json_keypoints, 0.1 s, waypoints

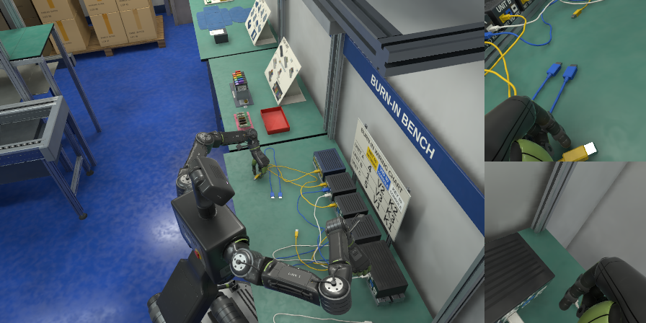R 426 -403 169, 16 0 -99, -1 -100 0, 12, tips 15 28 124, 15 66 126, 6 43 74, -10 40 66, -21 39 60. L 479 357 17, -26 -5 -96, -22 97 1, 14, tips 15 -26 125, 15 -67 125, 6 -43 74, -10 -40 66, -21 -39 60. Base. Camera -264 -811 1498, 35 62 -70, 83 -56 -8
{"right": {"points": [406.6, -403.6, 287.6, 426.3, -387.5, 169.3, 426.0, -419.0, 169.1], "thumb": [15.0, 27.7, 124.0], "index": [15.3, 65.6, 125.5], "middle": [6.4, 43.1, 74.0], "ring": [-9.7, 40.0, 65.8], "little": [-21.1, 38.9, 59.6]}, "left": {"points": [509.9, 362.7, 132.9, 474.9, 373.3, 17.4, 482.4, 340.3, 17.0], "thumb": [14.8, -26.3, 124.7], "index": [15.5, -67.0, 125.2], "middle": [6.3, -43.3, 74.0], "ring": [-9.7, -40.4, 66.0], "little": [-21.0, -39.5, 59.5]}, "base": [0.0, 0.0, 0.000]}

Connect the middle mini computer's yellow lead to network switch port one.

{"right": {"points": [406.0, -403.2, 288.1, 425.7, -387.1, 169.8, 425.4, -418.5, 169.6], "thumb": [15.1, 27.7, 124.0], "index": [15.1, 66.4, 125.8], "middle": [6.4, 43.4, 74.0], "ring": [-9.7, 40.2, 65.4], "little": [-20.9, 38.8, 59.7]}, "left": {"points": [510.7, 362.7, 130.7, 475.0, 373.2, 15.4, 482.4, 340.4, 15.0], "thumb": [14.9, -26.3, 124.7], "index": [14.5, -66.9, 125.2], "middle": [6.2, -43.2, 73.6], "ring": [-9.7, -40.5, 65.2], "little": [-21.2, -39.4, 59.3]}, "base": [0.0, 0.0, 0.001]}
